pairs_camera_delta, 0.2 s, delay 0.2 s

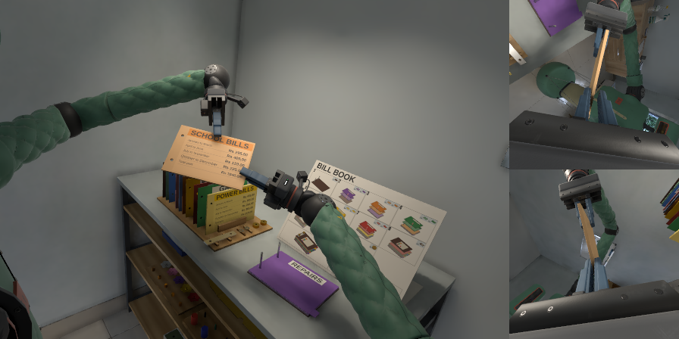R -25 11 815, -88 -45 16, -10 50 86, 4. L -101 -94 862, 9 87 -49, 10 -49 -86, 14. Base. Camera 605, 10 -93 -36

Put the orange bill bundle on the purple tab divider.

R: position x=+2 y=+2 z=-1 rotation rx=-0.6 ry=+0.4 rz=+0.3 grip=-4 | L: position x=-2 y=-18 z=+12 rotation rx=-0.1 ry=+0.0 rz=+0.0
